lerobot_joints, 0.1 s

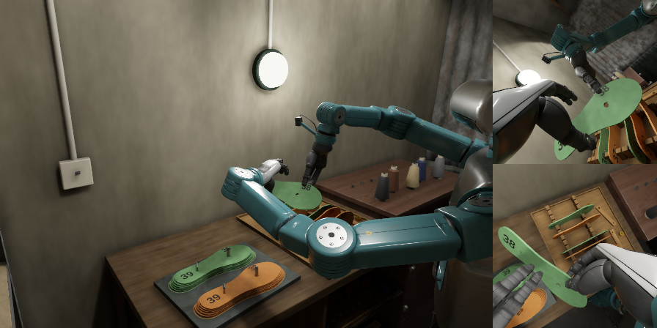R joints 118 1 -90 67 103 -88 153, 541 82 237, 7 69 -72, 13 -72 -68, 0, tips 15 40 124, 23 55 125, 6 54 125. L joints 84 39 -56 61 142 -72 -75, 599 150 240, 10 -69 -72, -1 72 -69, 82, tips 15 2 124, 24 -95 126, 6 -95 126. Torso joints 264. Base. Camera 115 996 614, 55 -78 -30, -81 -58 0
{"right_j1.pos": 118.4, "right_j2.pos": 1.4, "right_j3.pos": -90.2, "right_j4.pos": 66.8, "right_j5.pos": 103.1, "right_j6.pos": -88.2, "right_j7.pos": 153.5, "right_grip.pos": 0, "right_thumb_x.pos": 15.0, "right_thumb_y.pos": 40.3, "right_thumb_z.pos": 124.2, "right_index_x.pos": 23.2, "right_index_y.pos": 54.7, "right_index_z.pos": 125.4, "right_middle_x.pos": 6.4, "right_middle_y.pos": 53.6, "right_middle_z.pos": 124.5, "left_j1.pos": 83.7, "left_j2.pos": 38.6, "left_j3.pos": -55.9, "left_j4.pos": 61.2, "left_j5.pos": 142.4, "left_j6.pos": -72.3, "left_j7.pos": -75.4, "left_grip.pos": 85, "left_thumb_x.pos": 15.4, "left_thumb_y.pos": 1.6, "left_thumb_z.pos": 124.4, "left_index_x.pos": 23.7, "left_index_y.pos": -95.0, "left_index_z.pos": 125.6, "left_middle_x.pos": 6.1, "left_middle_y.pos": -95.3, "left_middle_z.pos": 125.6, "t1.pos": 264.2, "forward.pos": 0.0, "left.pos": 0.0, "turn_left.pos": 0.0}

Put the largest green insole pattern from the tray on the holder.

{"right_j1.pos": 118.4, "right_j2.pos": 1.4, "right_j3.pos": -90.2, "right_j4.pos": 66.9, "right_j5.pos": 103.1, "right_j6.pos": -88.2, "right_j7.pos": 153.4, "right_grip.pos": 0, "right_thumb_x.pos": 16.9, "right_thumb_y.pos": 55.7, "right_thumb_z.pos": 118.1, "right_index_x.pos": 22.0, "right_index_y.pos": 47.4, "right_index_z.pos": 122.6, "right_middle_x.pos": 5.6, "right_middle_y.pos": 47.5, "right_middle_z.pos": 121.6, "left_j1.pos": 82.7, "left_j2.pos": 36.9, "left_j3.pos": -55.4, "left_j4.pos": 60.7, "left_j5.pos": 142.4, "left_j6.pos": -72.4, "left_j7.pos": -77.2, "left_grip.pos": 85, "left_thumb_x.pos": 15.4, "left_thumb_y.pos": 2.0, "left_thumb_z.pos": 124.4, "left_index_x.pos": 23.7, "left_index_y.pos": -94.9, "left_index_z.pos": 125.6, "left_middle_x.pos": 6.1, "left_middle_y.pos": -95.5, "left_middle_z.pos": 125.6, "t1.pos": 264.3, "forward.pos": 0.0, "left.pos": 0.0, "turn_left.pos": 0.0}
